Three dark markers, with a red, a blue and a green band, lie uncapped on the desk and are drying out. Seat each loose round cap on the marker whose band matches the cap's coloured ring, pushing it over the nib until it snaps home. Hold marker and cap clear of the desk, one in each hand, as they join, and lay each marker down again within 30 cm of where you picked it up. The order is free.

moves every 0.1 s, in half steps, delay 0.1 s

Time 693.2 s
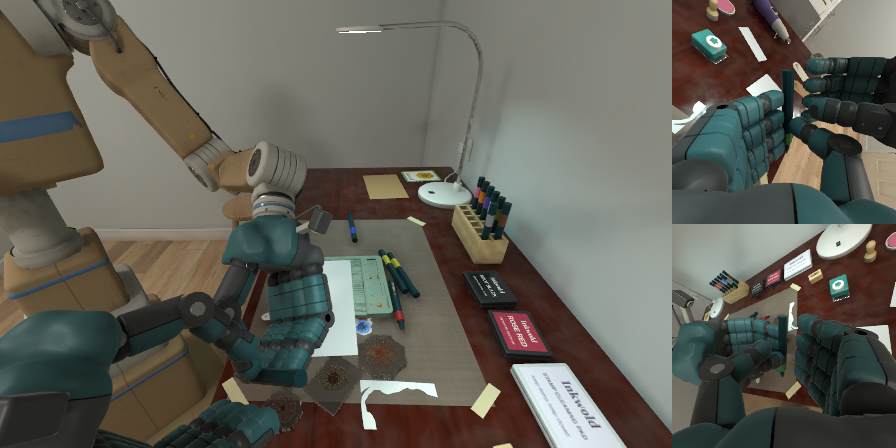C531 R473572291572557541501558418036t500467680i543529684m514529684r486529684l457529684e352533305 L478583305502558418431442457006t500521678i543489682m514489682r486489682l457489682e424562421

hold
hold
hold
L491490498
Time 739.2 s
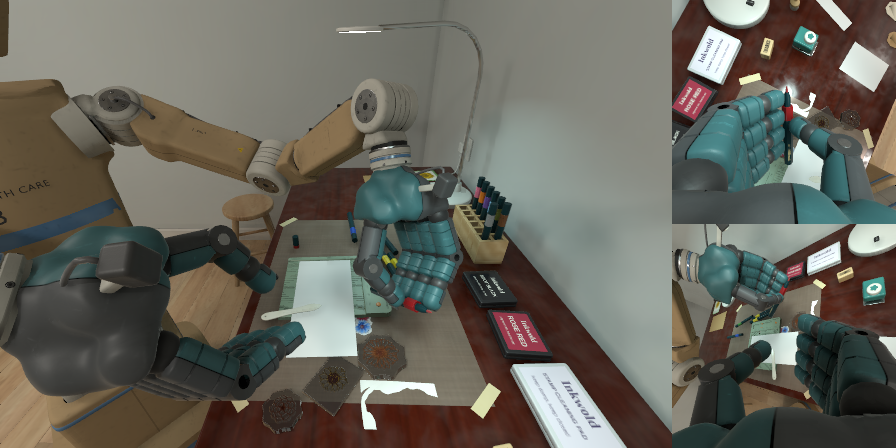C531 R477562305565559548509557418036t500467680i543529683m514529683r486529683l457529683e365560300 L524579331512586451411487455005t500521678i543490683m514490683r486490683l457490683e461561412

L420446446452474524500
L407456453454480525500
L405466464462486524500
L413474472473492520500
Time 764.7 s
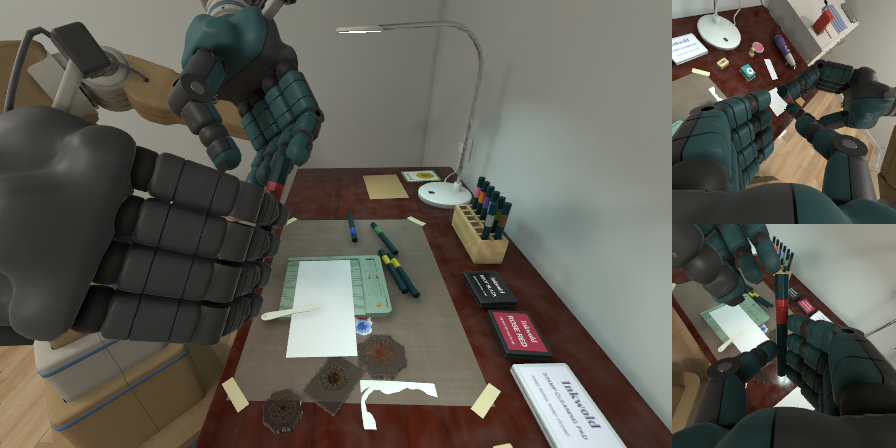C531 R478544305564559549564493423010t500478680i543514683m514514683r486514683l457514683e364537301 L478528329517565426436450441034t500531680i543472683m514472683r486472683l457472683e460544435

R495494503562556547500 L534504457489508504500m500501500
R494496501557550542500 L530506457489508504500m500501500
R494496501547542533500 L524508465489506504500m500500501
R494496501531528522500 L514510469492502502500m500500501
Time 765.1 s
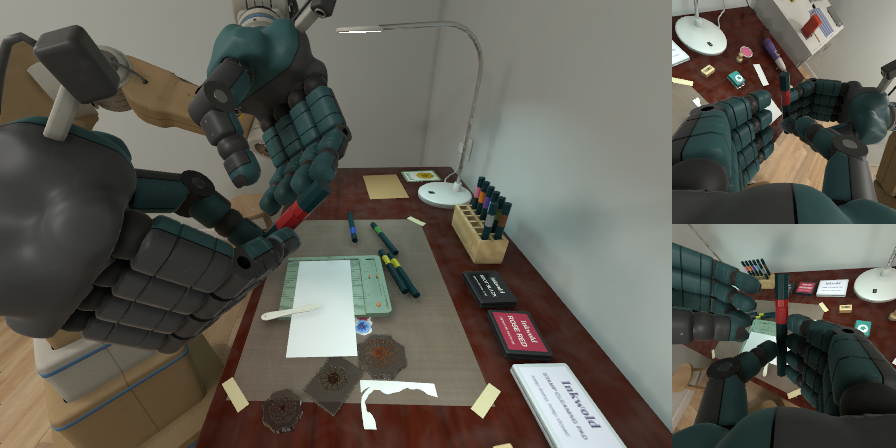C531 R478544305564559549527542414010t500478680i543514683m514514683r486514683l457514683e364537301 L485530321511560421436444448034t500531680i543472683m514472683r486472683l457472683e459547429

R495496503514514511500 L506512470m500500501
L502516467m500500499
L501520465m500500499
R494496501500500500500 L500518469m500499500
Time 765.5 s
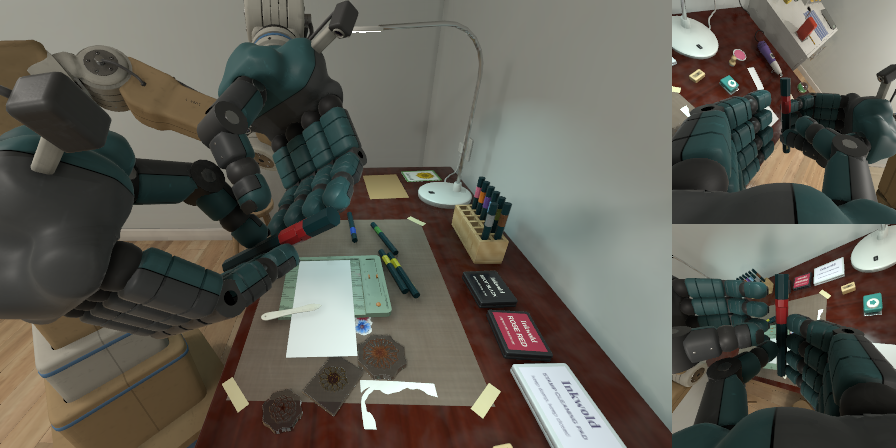C531 R478544305564559549510557419010t500478680i543514683m514514683r486514683l457514683e364537301 L487534314509558419436441451034t500531680i543472684m514472684r486472684l457472684e457551423

L498512478m500499500
L498504488m500499500
Lm500499500
L496496501498500500500m500499500
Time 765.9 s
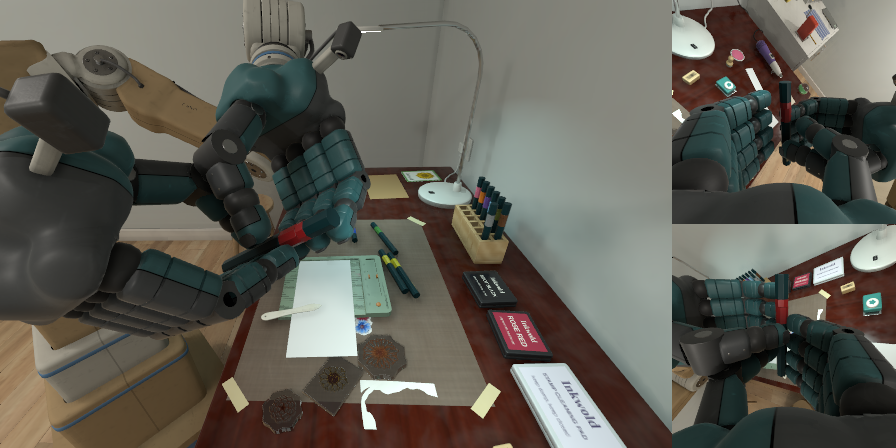C531 R478544304564559549509557419010t500478680i543514683m514514683r486514683l457514683e364537301 L488538308509558419435442451033t500531680i543472683m514472683r486472683l457472683e455554417

R495496503502500500500 Lm500499500
Lm500499500
Lm500499500
Lt500497500i500502500m500502500r500502500l500502500
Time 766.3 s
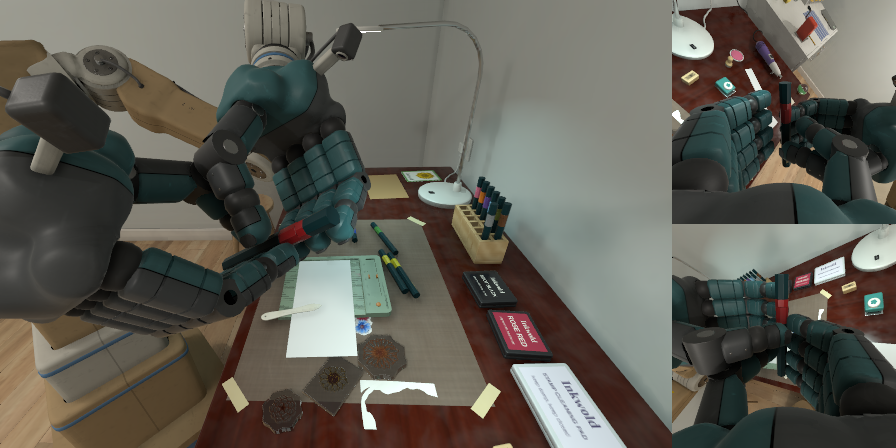C531 R478543305564559549509558419010t500478680i543514683m514514683r486514683l457514683e364537301 L488538308509557418436441451033t500531680i543472683m514472683r486472683l457472683e455555417

Lt500495500i500505500m500505500r500505500l500505500
L498496500
Lt500495500i500504500m500504500r500504500l500504500
Lt500495500i500504500m500504500r500504500l500504500
Lt500495500i500504500m500504500r500504500l500504500
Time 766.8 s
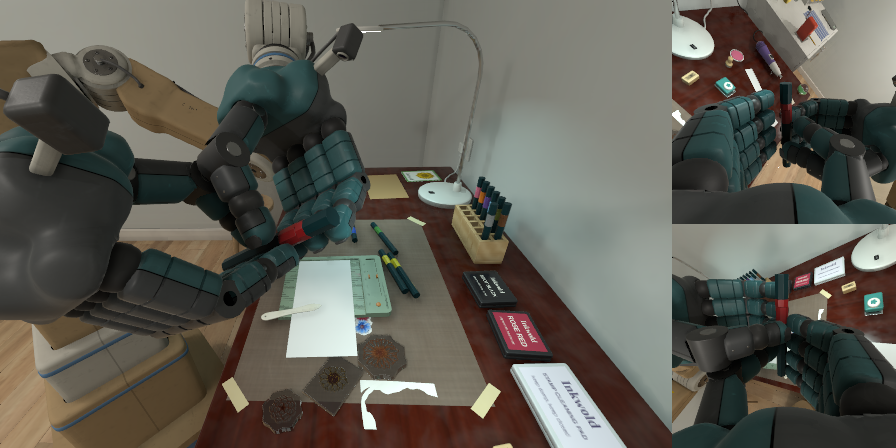C531 R478544305564559549509558419010t500478680i543514683m514514683r486514683l457514683e364537301 L488538308509557419436441451024t500527680i543477683m514477683r486477683l457477683e455554417

Lt500495500i500504500m500504500r500504500l500504500
R494496501 Lt500501500i500504500m500504500r500504500l500504500
Lt500501500i500504500m500504500r500504500l500504500
Li500504500m500504500r500504500l500504500
Li500504500m500504500r500504500l500504500
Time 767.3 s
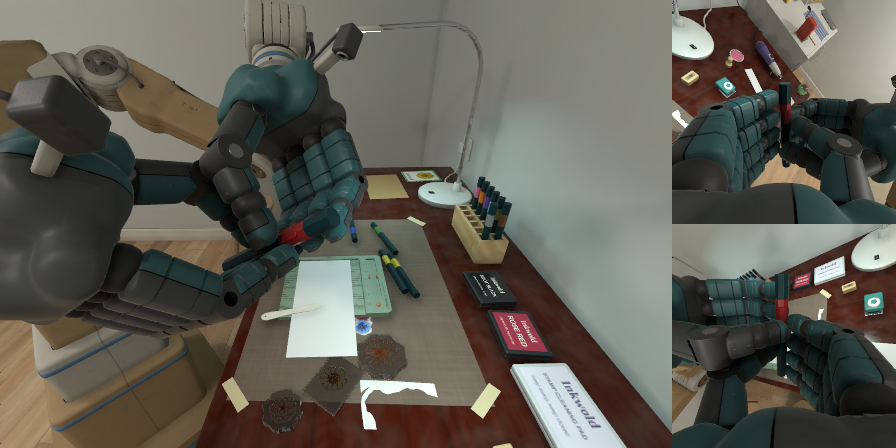C531 R478544305564559549509558419010t500478680i543514683m514514683r486514683l457514683e364537301 L488538308509557418436441451015t500524680i543483683m514483683r486483683l457483683e455554417

Li500504500m500504500r500504500l500504500
Li500499500m500505500r500505500l500505500
Lm500505500r500505500l500505500
Lt500498500i500501500m500501500r500501500l500501500
Lt500490497i500503499m500503499r500503499l500503499
Lt500482493i500506497m500506497r500506497l500506497
Lt500476490i500509496m500509496r500509496l500509496
Lt500478490i500509496m500509496r500509496l500509496
Lt500478491i500510496m500510496r500510496l500510496
hold
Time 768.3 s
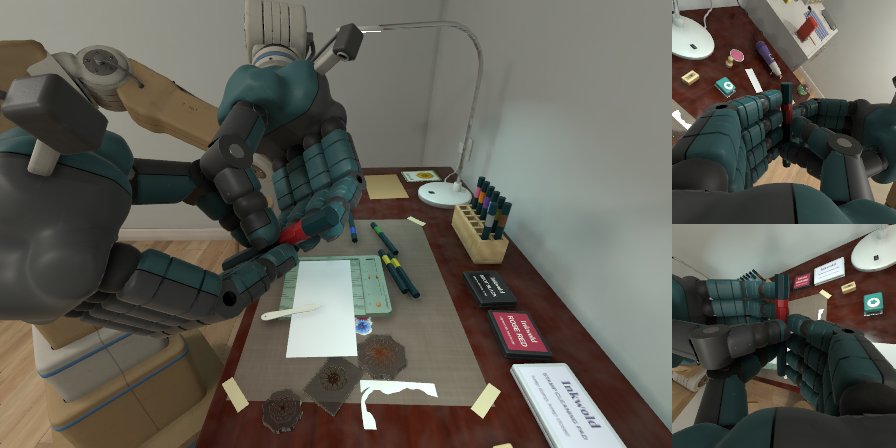C531 R478543305564559549509558419010t500478680i543514683m514514683r486514683l457514683e364537301 L488538308509557419436441451009t500523680i543487683m514487683r486487683l457487683e455554417

hold
Rt500509497i500495498m500495498r500495498l500494497 Lt500479491
Rt500499500i500499500m500499500r500499500l500499500
Ri500501500m500501500r500501500l500501500
Rt500499500i500502500m500502500r500502500l500502500
Rt500499500i500503500m500503500r500503500l500503500
Rt500498500i500503500m500503500r500503500l500503500
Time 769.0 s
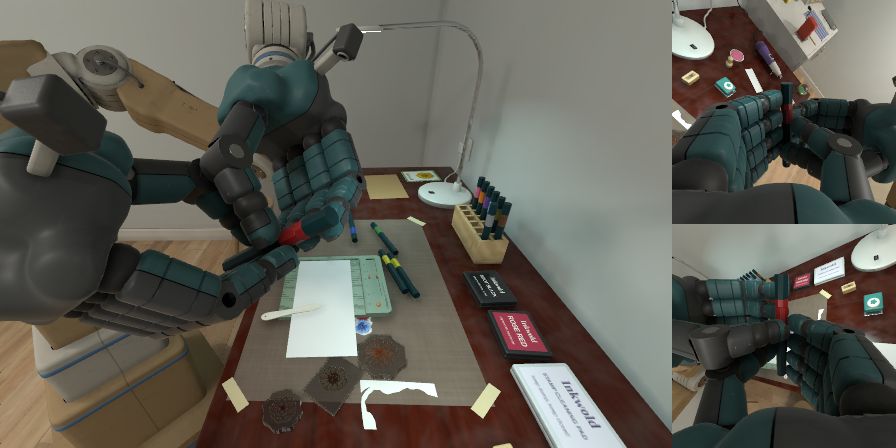C531 R478543305564559549509558419014t500476680i543516683m514516683r486516683l457516683e364537301 L488538308509557419436441451009t500523680i543487683m514487683r486487683l457487683e455554417

Rt500490500i500511500m500511500r500511500l500511500
Rt500487500i500512500m500512500r500512500l500512500 L496496501
Rt500491500
Rt500497500
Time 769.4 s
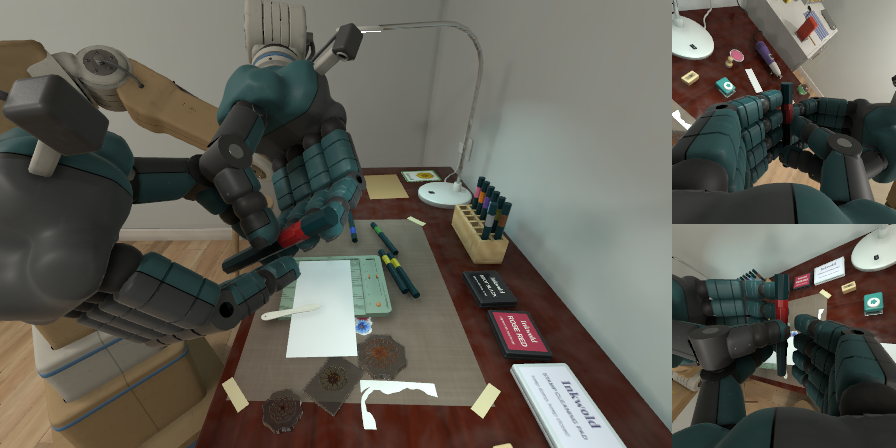C531 R478544305564559549509558419033t500468680i543526683m514526683r486526683l457526683e364537301 L488538308509557418436441451009t500523680i543487683m514487683r486487683l457487683e455555417

Rt500501500
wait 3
L501500504
L505504507
L514512518502502498500
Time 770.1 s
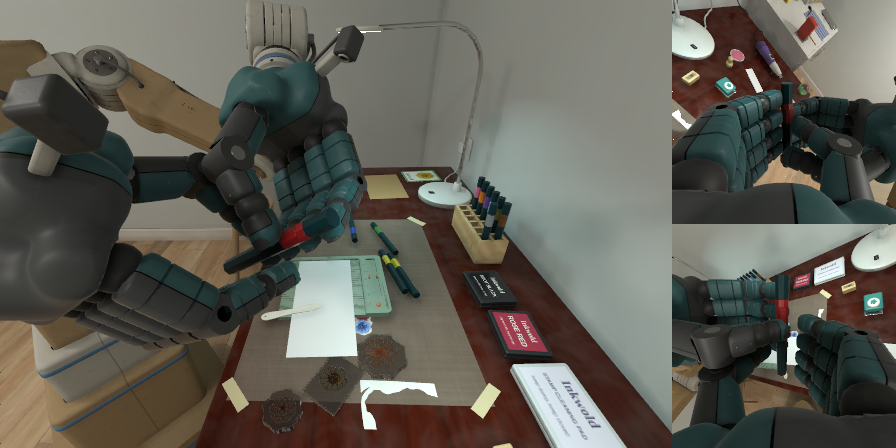C531 R478543305564559549509558419036t500467680i543529683m514529683r486529683l457529683e364537301 L489539309509557419436441451009t500523680i543487683m514487683r486487683l457487683e455555418

L522518530503504495500
L530524547506508491500
L532526567511516482500
L528526582515526473500
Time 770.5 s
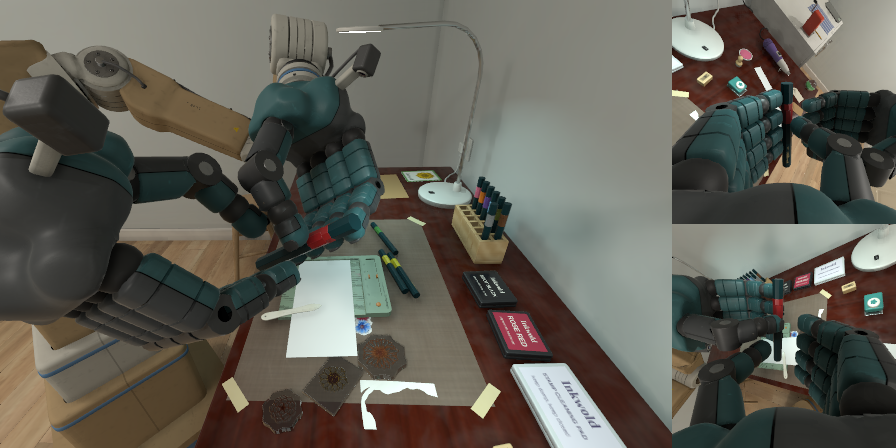C531 R478544305564559549509558419036t500467680i543529683m514529683r486529683l457529683e364537301 L496545319508561421428449453009t500523680i543487683m514487683r486487683l457487683e456553429

L521524594520536466500
L511526596523542463500
L504528593525544462500
L501534587523546463500
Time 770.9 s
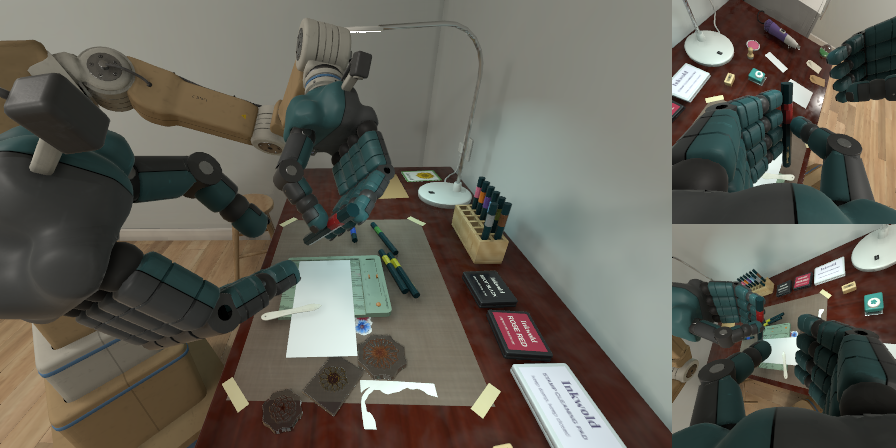C531 R478543305564559549509558419036t500467680i543529683m514529683r486529683l457529683e364537301 L499551340504571429406478473009t500523680i543487683m514487683r486487683l457487683e457546446

L498540584524548465500
L495544580524548467500
L493548577524550469500
L492552575523552471500
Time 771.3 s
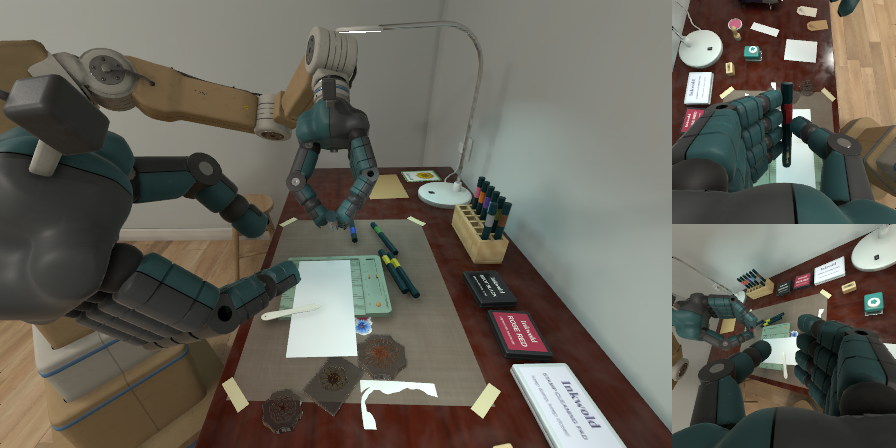C531 R478544305564559549509558419036t500467680i543529683m514529683r486529683l457529683e364537301 L499560355501580440400503503009t500523680i543487683m514487683r486487683l457487683e456543455

L492556573523554473500
L492560573523554473500
L492562575522554475500
L490562575522554477500
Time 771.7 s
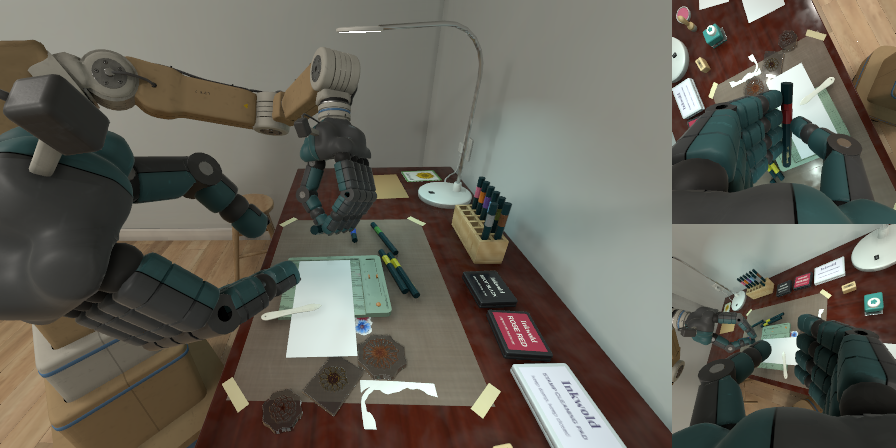C531 R478544305564559549509558419036t500467680i543529683m514529683r486529683l457529683e364537301 L498574372497589455413520545009t500523680i543487683m514487683r486487683l457487683e453542463

L493562577524556479500
L493562579525556481500
L493564581523556483500
L496560582523556483500
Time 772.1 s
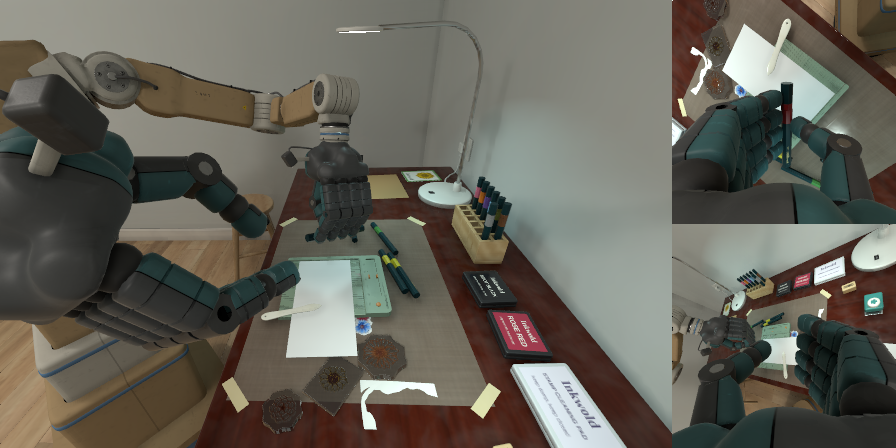C531 R478544305564559549509558419036t500467680i543529683m514529683r486529683l457529683e364537301 L497591391495596474448520583009t500523680i543487683m514487683r486487683l457487683e448544472

L499556586526556485500
L498554582526552487500
L498552574522546489500
L499550559519536492500
